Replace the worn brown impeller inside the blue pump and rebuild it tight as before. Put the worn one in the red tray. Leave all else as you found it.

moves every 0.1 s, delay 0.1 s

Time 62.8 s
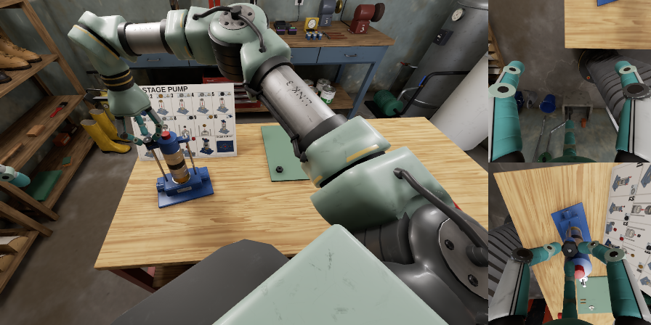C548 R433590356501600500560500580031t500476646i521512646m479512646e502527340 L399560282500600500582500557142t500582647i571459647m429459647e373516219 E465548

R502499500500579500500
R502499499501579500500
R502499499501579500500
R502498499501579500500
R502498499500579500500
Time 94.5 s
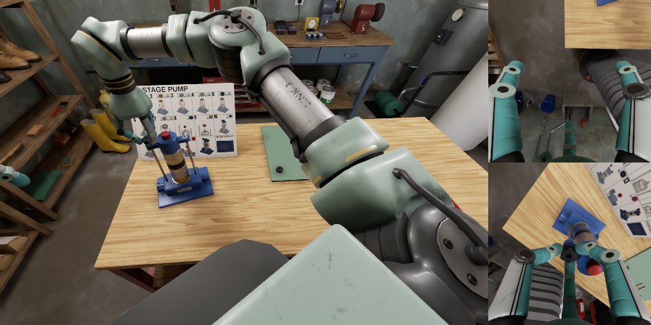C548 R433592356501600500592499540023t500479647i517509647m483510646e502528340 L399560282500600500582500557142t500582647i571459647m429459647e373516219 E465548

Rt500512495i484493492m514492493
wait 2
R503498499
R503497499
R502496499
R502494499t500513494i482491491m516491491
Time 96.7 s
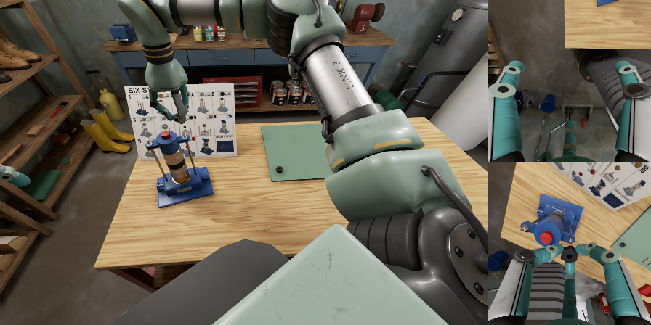C548 R459581366501600500600499505023t500480646i516511647m483510646e527520347 L399560283500600500582500557142t500582647i571459647m429459647e373516219 E465548

R577527528500535500500
R577528528500536500500
R576528527500536500500
R575527527500536500500
R574526526500536500500
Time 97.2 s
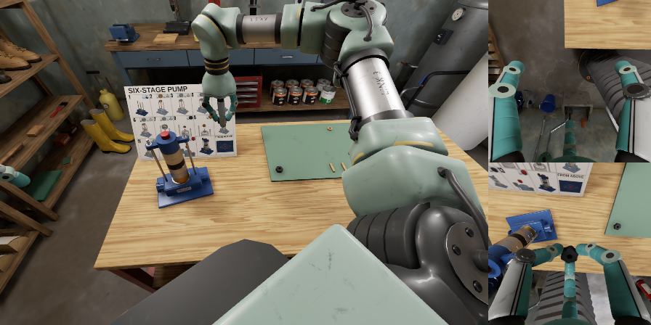C548 R488592378500600500591500459023t500480646i516511647m483510646e553528351 L399559283500600500582500557142t500582647i571459647m429459647e373516219 E465548

R568525525500533499500
R562524522500530499500
R554524519500526499500
R548525517500524500500
R543529515500522500500
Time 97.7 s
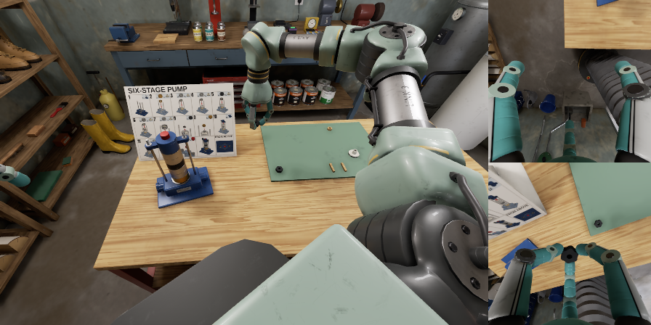C548 R514602388500600499565500424023t500480646i516511647m483510646e572536348 L399559283500600500582500557142t500582647i571459647m429459647e373516219 E465548

R540531514501521500500
R536534512501519499500
R531537511501518500500
R526540509500518500500m516493492
R522543507500517500500
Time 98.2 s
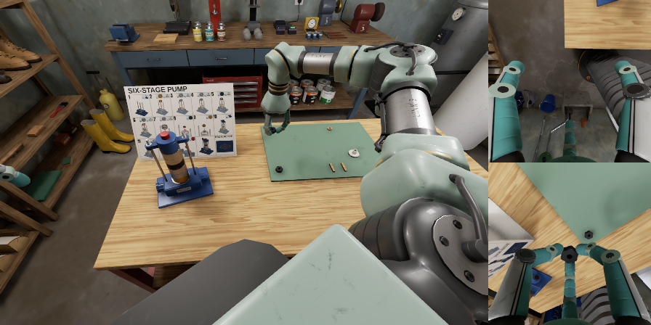C548 R529615394500600500541500409023t500480646i516511647m483510646e580543346 L399559283500600500582500557142t500582647i571459647m429459647e372516219 E465548

R518545505500517500500
R514548503501516500500
R510550502501515500500
R507551501501514500500
R504548499500511500500
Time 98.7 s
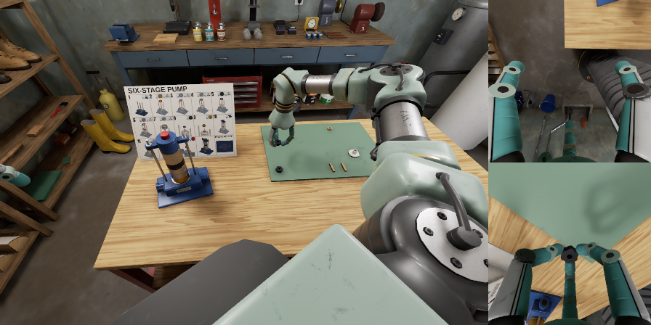C548 R536634397500600499519500402023t500480646i516511647m483511646e581552346 L399559283500600500582500557142t500582647i571459647m429459647e373516219 E465548

R502542499500507500500
R501532498500504500500i484493493
R500522498m517493492
R500512498t499510495
Rt499510496i483493492
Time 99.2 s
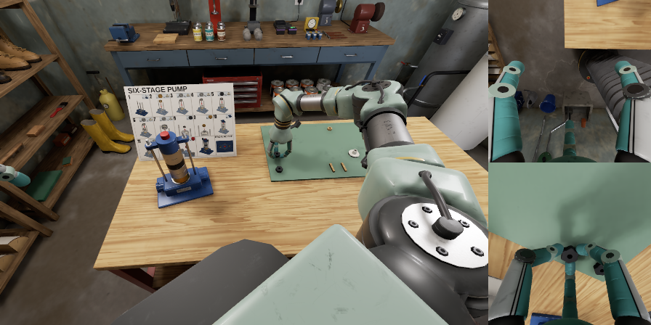C548 R537650397500600499509499400023t500481646i516511647m483511646e578561347 L399560283500600500582500557142t500582647i571459647m429459647e373516219 E465548

R500501498501500500500
hold
hold
R500499499
Rt500507497i487494494m512494494
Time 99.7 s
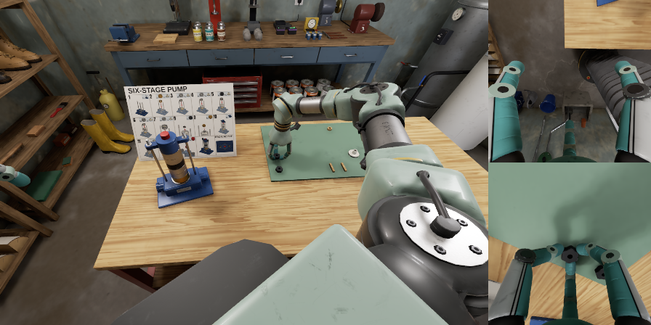C548 R537652397500600500509500400023t500481646i517511647m484511646e577562347 L399559283500600500582500557142t500582647i571459647m429459647e373516219 E465548

Rt500503499i495498498m504498498
Rt500499500i501500500m499500500
Rt500498500i502501500m498501500
Rt500497500i503502500m498502500
Rt500496500i503502500m497502500
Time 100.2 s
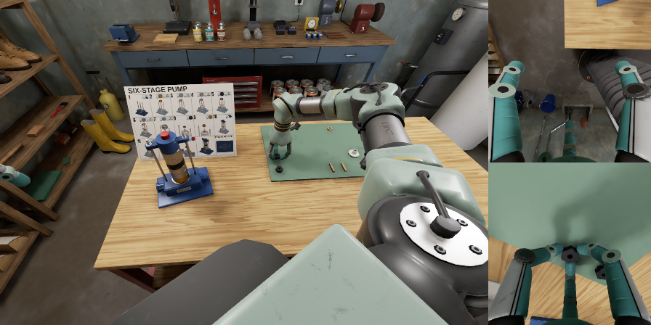C548 R537652397500600500509500400027t500479646i518512647m482512647e577562347 L399560283500600500582500557142t500582647i571459647m429459647e373516219 E465548

Rt500495500i505503500m495502500
Ri504502499m496501500
Ri504501499
Ri502500499
Ri500499500m500499500
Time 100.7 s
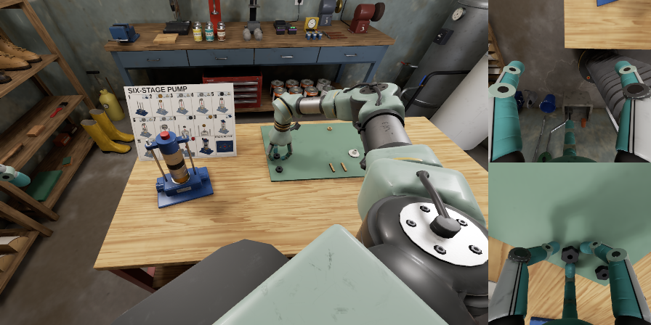C548 R537652397500600500509500400038t500474646i523514647m477514647e577562347 L399560283500600500582500557142t500582647i571459647m429459647e373516219 E465548

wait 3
R499498498
R498497498
hold
R498497498
hold
hold
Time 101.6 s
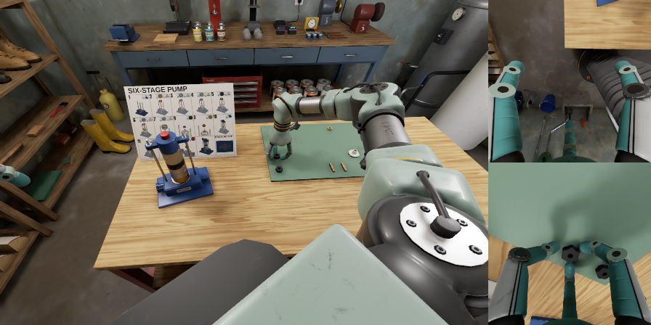C548 R537652397500600500509500400037t500473646i523514646m477513646e577562347 L399559283500600500582500557142t500582647i571459647m429459647e373516219 E465548

hold
R500485498t500493500i506503500m494504500
R500471498t500484500i513508500m486508500
R499455498t500478500i519511500m481511500
R498447497500499500500
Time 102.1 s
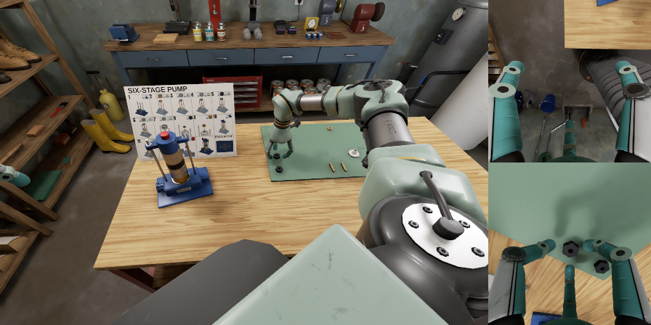C548 R537647397500600500509500400057t500463647i531518647m469518647e578560347 L399560283500600500582500557142t500582647i571459647m429459647e373516219 E465548

R496443497500498500500m491505500
R494443496i504502500
R491445495500498500500
R487448493499497500500
R484450492e493475502
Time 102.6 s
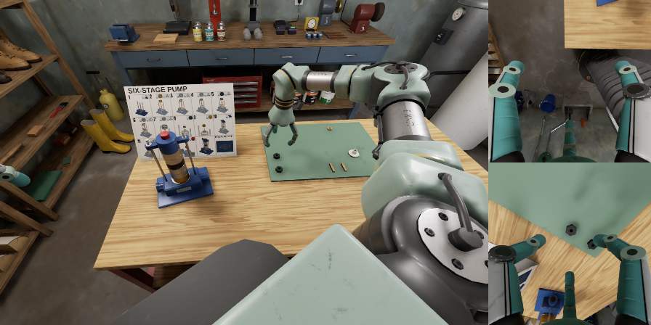C548 R534626396500600500511500401083t500450646i543525647m457525647e582551346 L399559283500600500582500557142t500582647i571459647m429459647e373516219 E465548

R481452491500497500500
R477455489
R474458488500497500500
R471461486
R468464486500497500500
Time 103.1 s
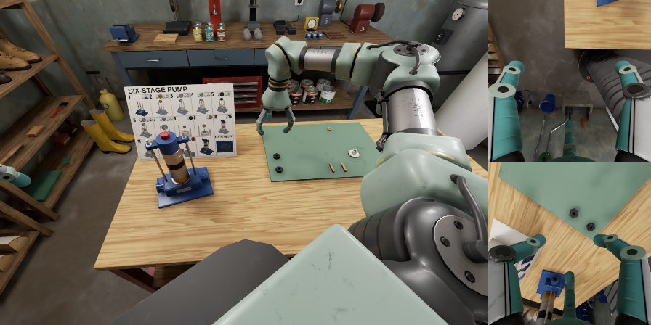C548 R526609393499600500515500401083t500450646i543525647m457525647e580542346 L399560283500600500582500557142t500582647i571459647m429459647e372516219 E465548

R465467484
R461469483500497499500
R458472481500497499500
R455475480500497500500
R452478479500497500500
